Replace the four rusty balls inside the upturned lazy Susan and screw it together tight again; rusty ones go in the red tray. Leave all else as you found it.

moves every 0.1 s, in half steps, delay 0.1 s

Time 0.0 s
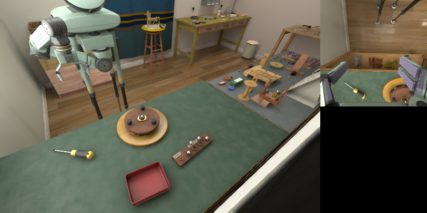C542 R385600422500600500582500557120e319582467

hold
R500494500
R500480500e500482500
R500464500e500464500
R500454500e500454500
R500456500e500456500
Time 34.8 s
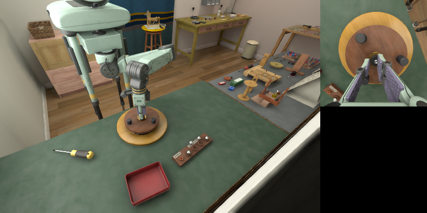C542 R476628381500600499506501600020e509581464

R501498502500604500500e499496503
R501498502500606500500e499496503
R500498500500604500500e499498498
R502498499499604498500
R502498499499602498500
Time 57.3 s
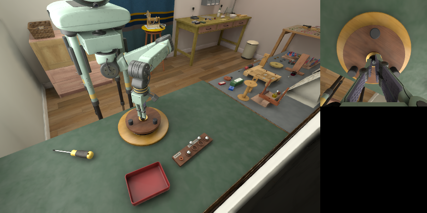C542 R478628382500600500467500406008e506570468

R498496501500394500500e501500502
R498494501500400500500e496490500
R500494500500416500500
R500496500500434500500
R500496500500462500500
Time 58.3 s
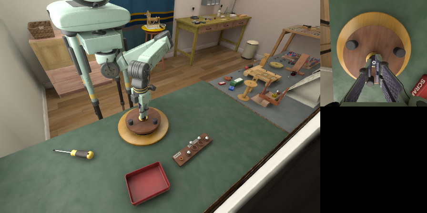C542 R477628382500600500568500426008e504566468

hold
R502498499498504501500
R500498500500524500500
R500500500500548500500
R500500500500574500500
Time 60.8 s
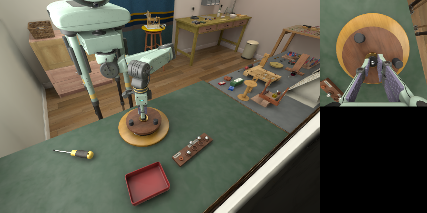C542 R478627382500600500496500600020e509580465

R500500500500604500500e499496503
R498498501500606500500e499494503
R498500501500604500500e501500502
R500500500500606500500
R500500500500602500500
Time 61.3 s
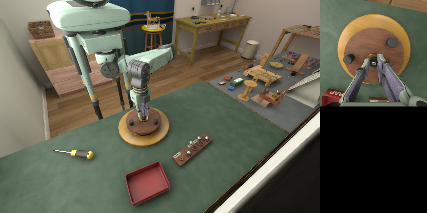C542 R477627382500600500574500567020e509581465

R500502500500584500500
R500504500500564500500
R500504500500536500500
hold
hold
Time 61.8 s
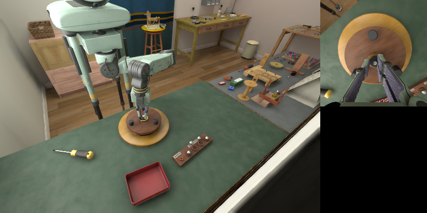C542 R477628382500600500600500496020e511588463

hold
hold
R502500499
R505500496
hold
hold
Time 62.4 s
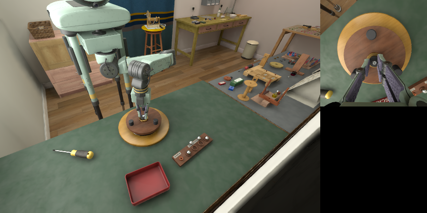C542 R478628381500600500600500495020e511588463

hold
R500500500500500500488
hold
hold
hold
hold
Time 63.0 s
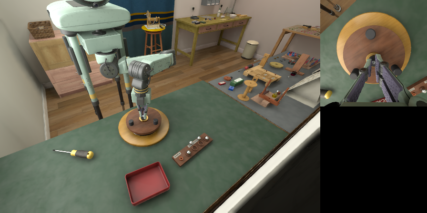C542 R478628381500600500600500496009e511588462

hold
R500500500500488500500
R500500500500466500500e496480506
R499500498500438500496e488442518
R499500498500414500500e482428520
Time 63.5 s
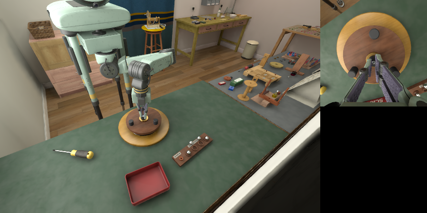C542 R478628381500600500599500513008e510586463

R500500500500400500500
R500500500500394500509e492474508
R500500500500394500500
R500500500500396500500
R500500500500394500500
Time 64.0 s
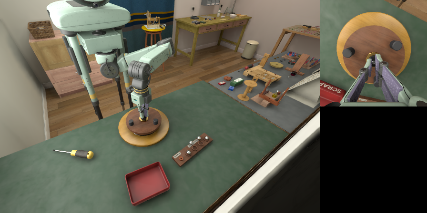C542 R478628381500600500548500588008e507574466

R502500499500396500500e496490502
R502500499501394502500e503506501
R501500502501396502500e503508501
R501500502500394500500e501504502
R501500502500396500500e501504502
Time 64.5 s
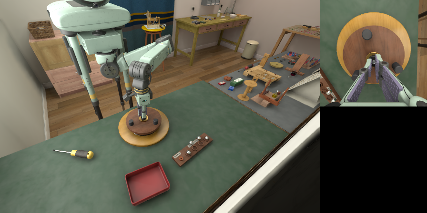C542 R478628381500600500455500589008e506570467

R501500502500394500500e502504499
R501500502500394500500
R501500502502394499500e500498500
R501500502502396499500e500500500
R499500503500394500500e504510498
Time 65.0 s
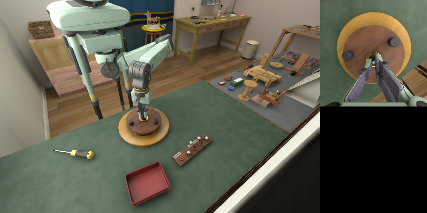C542 R479628381500600500401500513008e506570467

R499500503500396500500e501502502
R499500503501396502500e502506499
R499498503501394502500e496492502
R499498503500396500500e499498503
R499498503500396500500e498496501
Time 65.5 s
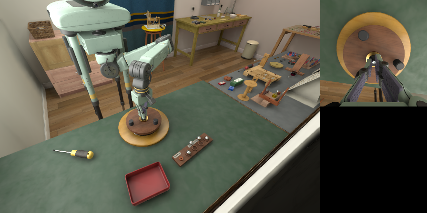C542 R479627381500600500427500431008e506570468

R498498501501394502500e501504497
R498496501501396502500e499498498
R498496501502398499500e502504495
R498496501502396499500e499496498
R498496501500404500500
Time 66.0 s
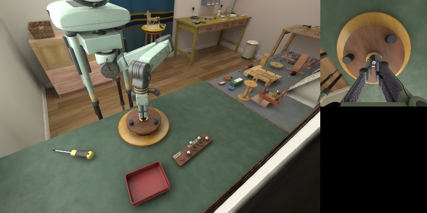C542 R478627381500600500526500403008e506570467

R500498500500426500500
R500500500500450500500
hold
R500500500500494500500
hold
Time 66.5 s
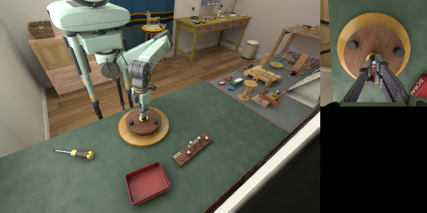C542 R478627381500600500568500427008e503565468

hold
R500504500
R500508500
hold
hold
R500504500501500502539
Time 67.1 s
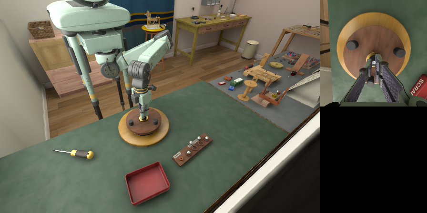C542 R478627381500600500568499427008e503565468

hold
hold
hold
hold
hold
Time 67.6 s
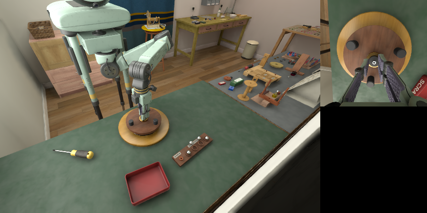C542 R478628381500600500568500427028e504565468

hold
hold
R500504500
R500512500
R500514500
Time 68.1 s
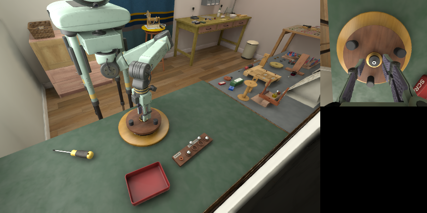C542 R478628381500600500568500427047e504566468

hold
hold
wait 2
R500500500500500500460
R500500500500500500460
R500500500500500500460
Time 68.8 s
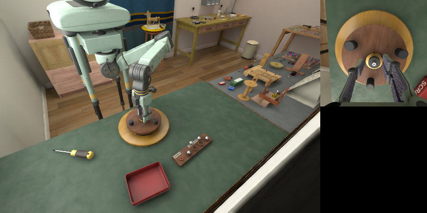C542 R478630381500600500568500427047e504566468

R500500500500500500460
R500500500500500500464
hold
hold
hold
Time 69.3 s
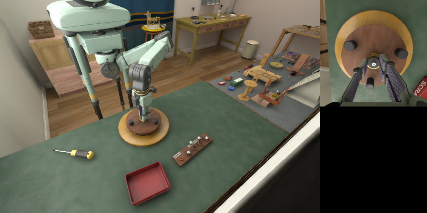C542 R478630381500600500568500427030e504566468

hold
R500494500
R500486500
R500476500e500498500
R501470497
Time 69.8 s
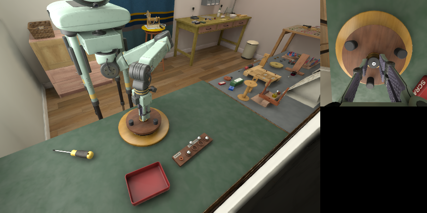C542 R478629381500600500568500427030e504566468

R507468486500502500500
R515470472500506500500
R523480456500508500500
R531492444499510498500
R537498433499512498500
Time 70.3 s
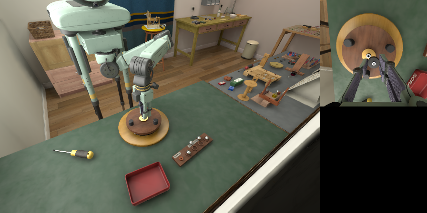C542 R480621377499600500566500425030e504564463

R539500426500512500500
R546500416499514498500
R550502410497516499500
R550502410497516499500e497526419
R547506414499516498500
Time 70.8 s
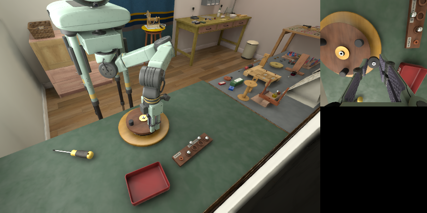C542 R492621355499600500556501417030e504567444

R535516434499514498500
R523530456497512499500
R513550479497510499500
R506564493497510499500
R502570499499510498500
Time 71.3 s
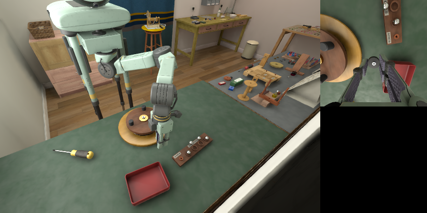C542 R501627340499600500545500411030e503574430

R500562500500508500500
R498554501
R500540500
R500530500
R500520500
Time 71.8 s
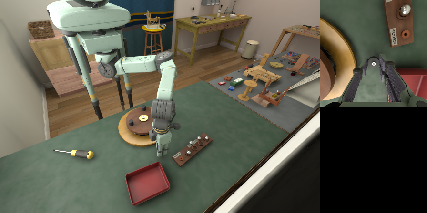C542 R501643340500600500540500408030e505581430

R500510500
R500504500
hold
hold
R500500500500500500517
hold
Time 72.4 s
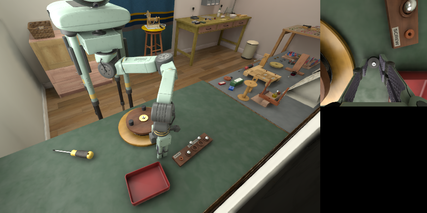C542 R501646340500600500540500408030e506582430

hold
hold
hold
hold
R500496500
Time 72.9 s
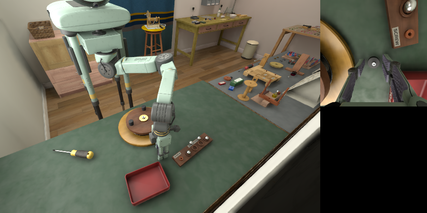C542 R501646340500600500540500408047e506582430

R500482500
R500464500
R500438500500504500500
R500422500500508500500
R498422505500510500500
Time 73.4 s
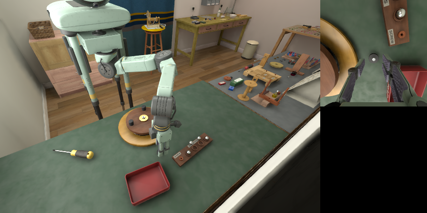C542 R501636340500600500538500408047e505579430

R495438513500508500500
R489452531500508500500
R479468550500510500500
R472484574500510500500e513490568
R465492592500512500500e514494585
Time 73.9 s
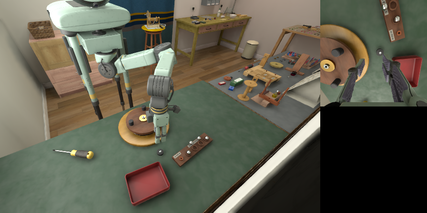C542 R497622348500600499530499405047e504571436

R461498600500514500500e509496591
R457500604503516501500e506498593
R458502604503514501500e501502591
R458502604503514501500e497506592
R459502601501514502500
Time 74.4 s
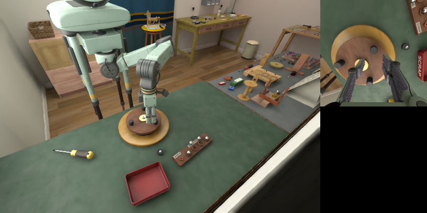C542 R487622375501600499517499402047e506570461

R463500593501514502500
R469502578503510501500
R474502563503508503500
R483500544
R490500528501502502500
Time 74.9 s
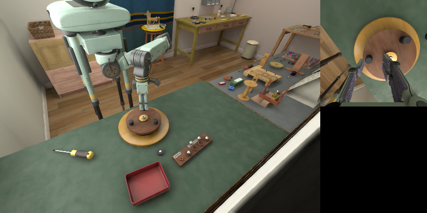C542 R478622396500600499507499400047e503572482

R493500516
hold
hold
hold
hold
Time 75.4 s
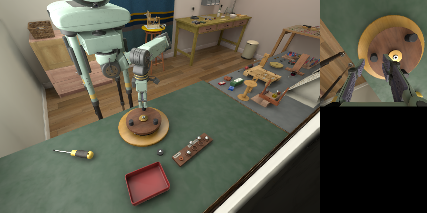C542 R477622399500600499507499400047e502572485

R500516500
R500530500
R500538500
R502538499
R502532499
